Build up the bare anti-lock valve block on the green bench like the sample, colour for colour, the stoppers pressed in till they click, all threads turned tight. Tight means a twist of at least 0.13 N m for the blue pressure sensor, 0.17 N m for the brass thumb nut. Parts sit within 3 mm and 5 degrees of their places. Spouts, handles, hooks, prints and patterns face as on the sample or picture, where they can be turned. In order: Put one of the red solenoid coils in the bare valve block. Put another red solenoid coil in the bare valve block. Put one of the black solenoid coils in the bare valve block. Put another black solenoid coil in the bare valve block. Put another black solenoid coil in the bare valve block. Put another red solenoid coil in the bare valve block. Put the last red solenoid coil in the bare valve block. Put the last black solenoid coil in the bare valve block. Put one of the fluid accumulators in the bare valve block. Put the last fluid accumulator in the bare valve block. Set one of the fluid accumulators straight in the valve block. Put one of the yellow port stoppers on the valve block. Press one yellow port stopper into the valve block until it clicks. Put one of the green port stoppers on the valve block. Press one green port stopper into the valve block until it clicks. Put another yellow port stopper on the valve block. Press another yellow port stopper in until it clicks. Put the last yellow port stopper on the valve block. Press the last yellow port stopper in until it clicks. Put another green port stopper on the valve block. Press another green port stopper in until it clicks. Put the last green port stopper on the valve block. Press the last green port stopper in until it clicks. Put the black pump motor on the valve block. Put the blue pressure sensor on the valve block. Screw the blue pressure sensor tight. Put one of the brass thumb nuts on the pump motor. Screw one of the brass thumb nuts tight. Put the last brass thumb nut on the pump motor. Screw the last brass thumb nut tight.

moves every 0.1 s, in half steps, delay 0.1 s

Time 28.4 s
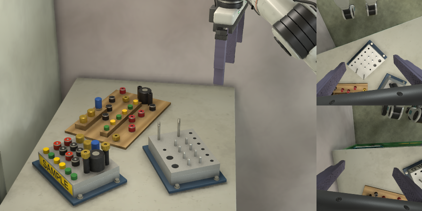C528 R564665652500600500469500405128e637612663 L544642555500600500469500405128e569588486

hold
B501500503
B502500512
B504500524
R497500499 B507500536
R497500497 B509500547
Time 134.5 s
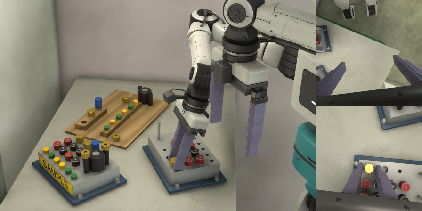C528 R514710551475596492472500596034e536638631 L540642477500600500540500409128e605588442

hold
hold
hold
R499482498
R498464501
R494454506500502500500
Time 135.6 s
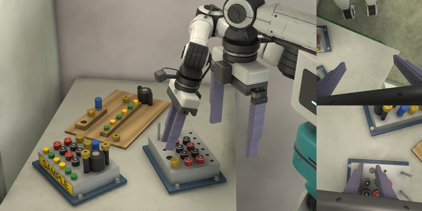C528 R505697562475596493477501597032e544636640 L540642477500600500541500409128e605588441

R431504587502510499500e532516530
R429506588500512500500e529512525
R429506588501512502500
R431506587503510501500
R430506585502510499500
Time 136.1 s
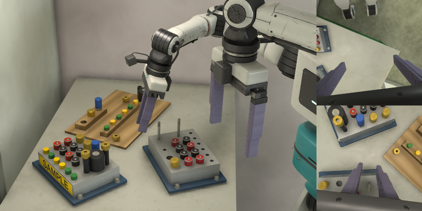C528 R486698586475597496487500599036e551640646 L540642477500600500541500409128e605588441

R430506585500512500500
R431506587501512502500
R429506588501510502500
R428506586501510502500
R430508585503510501500
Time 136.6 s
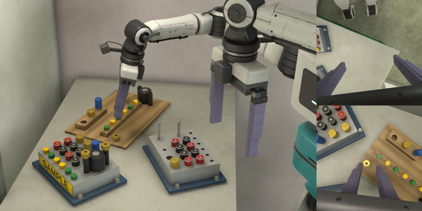C528 R467700609476597498497501600036e549640645 L540642477500600500541500409128e605588442

R431512582503510501500e472492474
R432516580501512502500e467490468
R440522571501510502500
R452532555501508502500
R470536532
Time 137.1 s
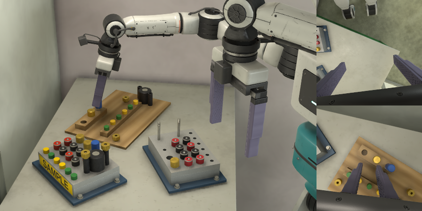C528 R450705631476597501506500600036e540640636 L540642477500600500541500409128e605588442

R485532515503504501500
R495518503
hold
hold
R500500500
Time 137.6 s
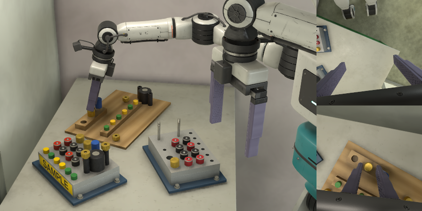C528 R447710634476597503508499600036e538641634 L540642477500600500541500409128e605588442

hold
R499508498499500503500
R497516495
R496518497499500503500
R499518498
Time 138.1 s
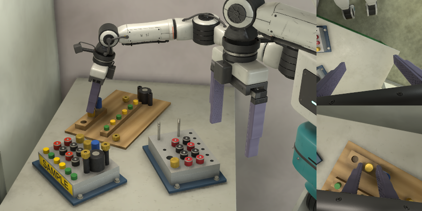C528 R447713633475597502508500600036e539642635 L540642477500600500541500409128e605588442

R500520500
R500518500
R500512500
hold
hold
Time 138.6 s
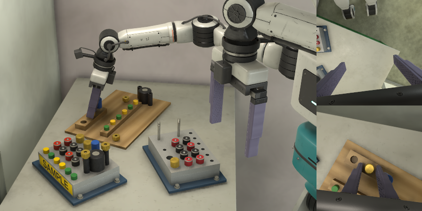C528 R447716633474597502508500600036e539643635 L540642477500600500541500409128e605588442

R500498500500500500479
hold
R500500500
hold
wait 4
R500482500
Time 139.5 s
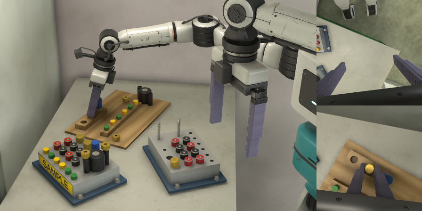C528 R447716633474597502509500600024e539643635 L540642477500600500541500409128e605588442

R501464497
R510452488500498500500
R521452475
R543458452500496500500
R562466430499494498500
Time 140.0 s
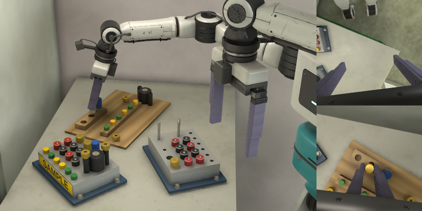C528 R450706630474597502507500600024e543640639 L540642477500600500541500409128e605588442

R571474421499494498500
R574482417499492498500
R575488416499492498500
R575492416499494498500
R575492416499494498500
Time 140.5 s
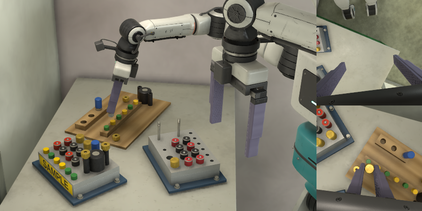C528 R469700608473596501501499600024e552641647 L540642477500600500541500409128e605588442

R575490415499492498500
R576492414498492496500e501488497
R577492416498494496500e492486493
R575490415499494498500
R575494415499492498500
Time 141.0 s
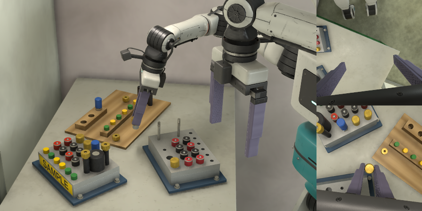C528 R490697585474596499495500600024e551639646 L540642477500600500541500409128e605588442

R575498415499492498500
R572502418499494498500
R563512432499494498500
R549522447
R528528467499496498500
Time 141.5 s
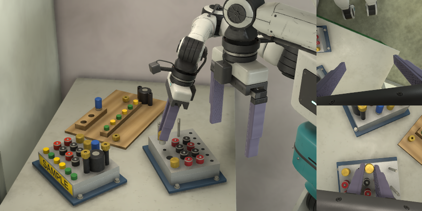C528 R508698564474596497489500599024e543637639 L540642477500600500541500409128e605588442

R512530484
R504518495
hold
hold
hold
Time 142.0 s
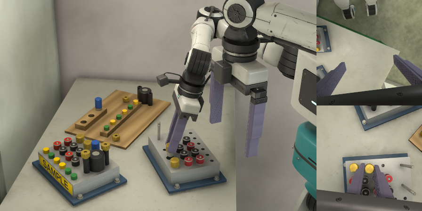C528 R511703561475597497487500599024e542637638 L540642477500600500541500409128e605588442

R498502501
R498508501
R498510501
R498510501
R500510500
R500510500e501496502
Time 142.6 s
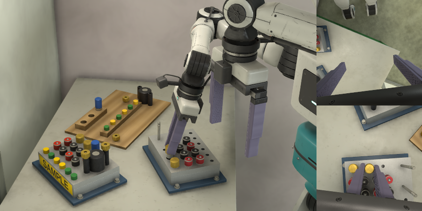C528 R511705561475597497487500599024e542638638 L540642477500600500541500409128e605588442

R500510500
R500514500
R500518500
R500520500
R501524502
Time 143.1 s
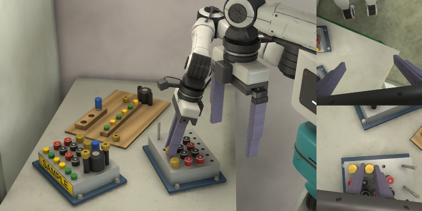C528 R511706561474596497487500599024e542638637 L540642477500600500541500409128e605588442

R501526502
R501530502
R501534502
R501534502
R498502501499500498500 L496502500
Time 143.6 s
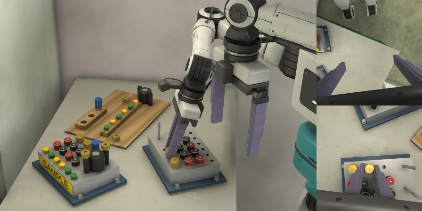C528 R510708561472596496487500599024e542638638 L540642477499600500541500409128e605588442

R501500502501500497500
R500500500501500497500
hold
hold
hold
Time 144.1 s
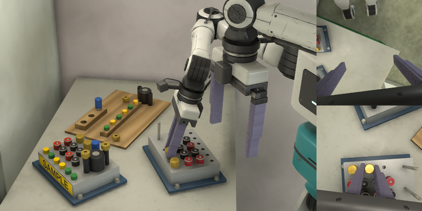C528 R510708561473596496487500599024e542638638 L539642477500600500541500409128e605588442

R503506501501500497500
R503512501
R503518501
R503524501
R504530503
R504536503
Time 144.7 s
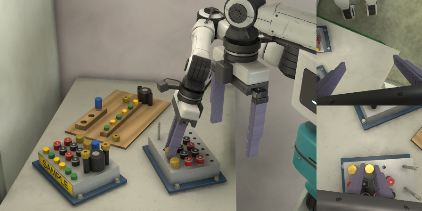C528 R510708561473596497488500599024e542638637 L540642477499600500541500409128e605588442

R504542503
R504544503
R505542502
hold
R505528502
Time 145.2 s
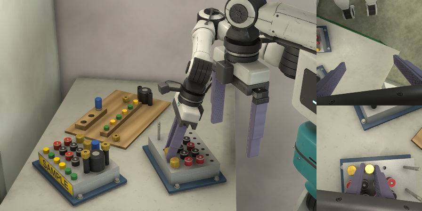C528 R510709561471596497488500599024e542639637 L540642477499600500541500409128e605588441

R505518502
R505508502
R505500502
R505498502
hold
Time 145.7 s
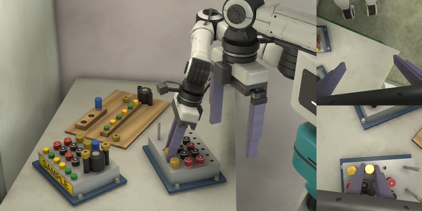C528 R510709561473596497487500599024e542639637 L539642477500600500541500409128e605588442

hold
R504500500501500497510
R503500501501500497508
hold
hold
hold
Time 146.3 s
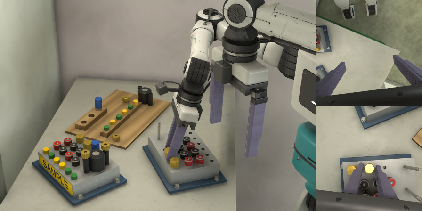C528 R510709561474597497487500599032e541639637 L540642477500600500541500409128e605588442

hold
hold
R500492500500500496500
R500484500502500490500
R500478500503500480500
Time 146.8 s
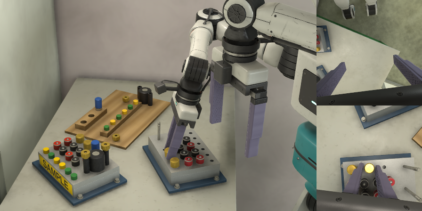C528 R510708561478598497488500599032e541638637 L540642477500600500541500409128e605588442

R500476500504500473500
R498476501505500470500
R500480500504500473500
R500488500502500483500
R500496500
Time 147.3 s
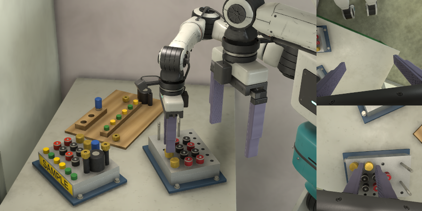C528 R510702561501600500487500599032e537636631 L539642477500600500541500409128e605588442

hold
hold
hold
R500500500500500500468
hold
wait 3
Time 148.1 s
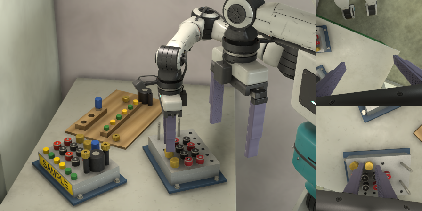C528 R510702561501600500487500599021e537636631 L540642477500600500541500409128e605588442

hold
hold
hold
R500504500
R500508500
R500510500e502498504
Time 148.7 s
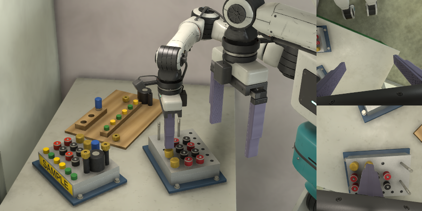C528 R510703561501600501487500599000e537636631 L540642477500600500541500409128e605588442

R500508500e502498504
R502506499e501498502
R503508501
R504510500
R507514501
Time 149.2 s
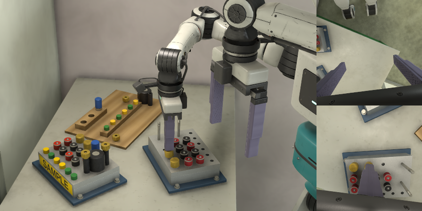C528 R510704561501600500488500599000e537636631 L540642477500600500541500409128e605588442

R507516501
R504520500
R503522501
R501526502
R501530502
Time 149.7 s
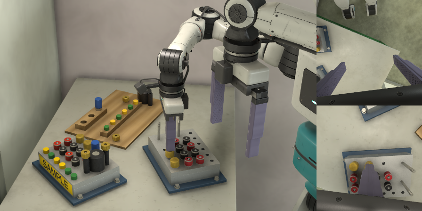C528 R511704561501600501487499599000e537636632 L540642477500600500541500409128e605588441

R501534502
R500536500
R501536502
hold
hold
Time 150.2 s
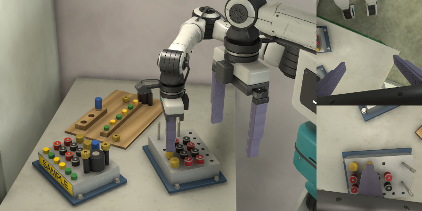C528 R511705561500600501487499599000e537636632 L540642477499600500541500409128e605588441

R501536502
R501540502
R501544502
R501544502
hold
hold
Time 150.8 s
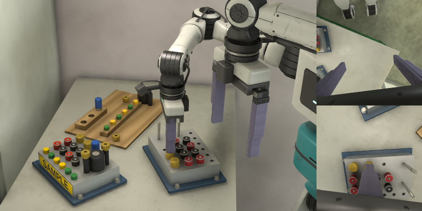C528 R511706561500600500487500599000e537636632 L540642477499600500541500409128e605588441

hold
R501532502
R500524500
R500514500
R500506500
R500496500
R501488497
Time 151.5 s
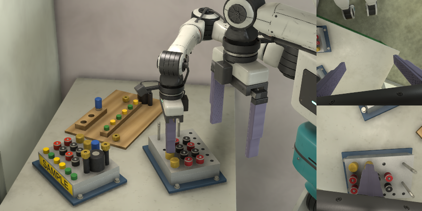C528 R511706561501600501487499599000e537636632 L540642477500600500541500409128e605588442

R505480479
R511482462
R514496454
R512508455
R508514473e488492477
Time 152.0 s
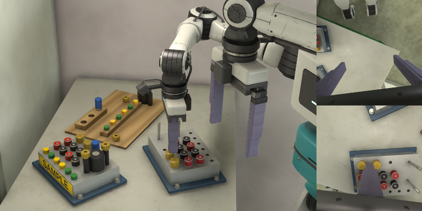C528 R514703553501600501487499599000e532635625 L540642477500600500541500409128e605588442

R503514489e496494493
R502510499e500500500
R500508500e500506504
R500508500e501506506
R501508502
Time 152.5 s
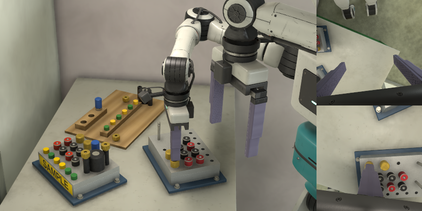C528 R514705551501600500487500599000e532634624 L539642477500600500541500409128e605588441

R503510501
R504514503
R504518503
R503522501
R501526502
